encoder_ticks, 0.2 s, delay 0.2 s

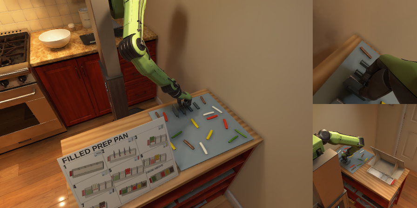R joints -50 53 88 -3 51, 201 -474 48, 0 -7 -100, 100 -2 0, 1, tips 15 38 125, 24 54 126, 6 54 126, -10 40 66. Torso joints 905. Base. Camera -267 -1124 830, 29 66 -69, 91 -42 -1
1477,2655,3050,2016,2634,1,15,38,125,24,54,126,6,54,126,-10,40,66,905,0,0,2048

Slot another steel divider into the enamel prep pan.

1430,2728,3073,2039,2720,0,16,48,121,23,51,124,6,51,124,-10,40,63,905,0,0,2048
